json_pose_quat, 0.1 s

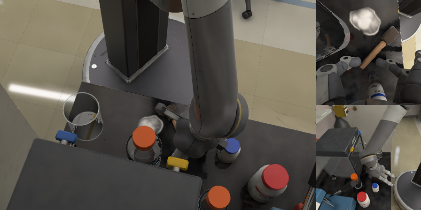R 394 -313 6, -18 2 -98, -23 97 6, 38, tips 0 -31 158, 30 124 157, 0 30 160, -30 124 157. Camera 547 -603 920, -27 31 -91, 72 70 3
{"arm": {"position": [0.394, -0.313, 0.006], "rotation": [0.089, 0.118, -0.989, -0.019], "gripper": 0.038, "thumb": [0.000, -0.031, 0.158], "index": [0.030, 0.124, 0.157], "middle": [0.000, 0.030, 0.160], "ring": [-0.030, 0.124, 0.157]}}

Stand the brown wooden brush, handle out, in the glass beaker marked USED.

{"arm": {"position": [0.394, -0.311, 0.005], "rotation": [0.086, 0.114, -0.990, -0.021], "gripper": 0.037, "middle": [0.000, 0.028, 0.160]}}
